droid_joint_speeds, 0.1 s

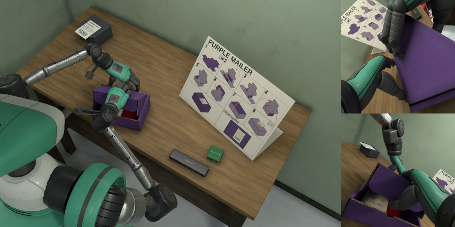R joints 31 22 -53 117 -14 -69 58, 510 11 912, 44 14 -89, 89 7 45, 64, tips 16 8 125, 21 85 125, 4 88 125, -13 90 122, -27 85 109. L joints 73 19 -70 54 95 -65 -58, 597 36 858, -1 2 -100, -14 99 2, 96, tips 15 12 123, 21 -103 125, 4 -106 125, -13 -107 122, -28 -103 103. Torso joints 266. Base. Camera -190 -500 2103, 50 20 -84, 37 -93 0

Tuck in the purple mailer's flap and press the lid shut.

[0.00, 0.00, 0.00, 0.00, 0.00, 0.00, 0.00, 0.49, 0.008, -0.017, 0.000, 0.008, 0.011, 0.000, -0.010, 0.002, 0.000, 0.000, 0.000, 0.000, 0.000, 0.000, 0.000, 0.00, 0.00, 0.00, 0.00, 0.00, 0.00, 0.00, 0.01, 0.000, 0.000, 0.000, 0.000, 0.000, 0.000, 0.000, 0.000, 0.000, 0.000, 0.000, 0.000, 0.000, 0.000, 0.000, 0.000, 0.000, 0.000, 0.00]
